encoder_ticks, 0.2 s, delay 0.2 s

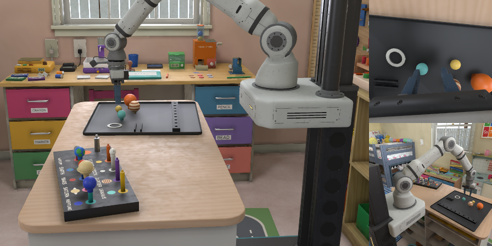R joints 22 52 87 0 41 -30, 623 -231 84, 0 0 -100, 12 -99 0, 44. Torso joints 568. Base. Camera 527 1598 553, -9 -95 -30, -100 9 1
2303,2635,3043,2052,2515,1710,44,568,0,0,2048

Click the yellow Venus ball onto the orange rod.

2363,2691,2960,2048,2539,1653,44,568,0,0,2048
